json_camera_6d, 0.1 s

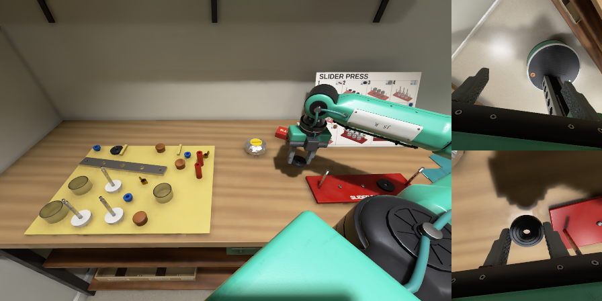R 241 30 618, -1 74 67, 100 3 -3, 48. L -461 189 88, 0 75 66, 80 -40 46, 110. Base. Head -37 42. Camera 528, 0 -75 -66
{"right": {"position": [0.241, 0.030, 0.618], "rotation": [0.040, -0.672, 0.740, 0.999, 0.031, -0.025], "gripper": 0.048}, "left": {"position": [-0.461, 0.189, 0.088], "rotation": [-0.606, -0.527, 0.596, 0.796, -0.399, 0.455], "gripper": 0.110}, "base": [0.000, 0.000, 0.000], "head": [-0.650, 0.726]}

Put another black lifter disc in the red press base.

{"right": {"position": [0.295, 0.035, 0.622], "rotation": [0.075, -0.670, 0.739, 0.997, 0.054, -0.052], "gripper": 0.038}, "left": {"position": [-0.461, 0.189, 0.088], "rotation": [-0.606, -0.527, 0.596, 0.796, -0.399, 0.455], "gripper": 0.110}, "base": [0.000, 0.000, 0.000], "head": [-0.647, 0.726]}
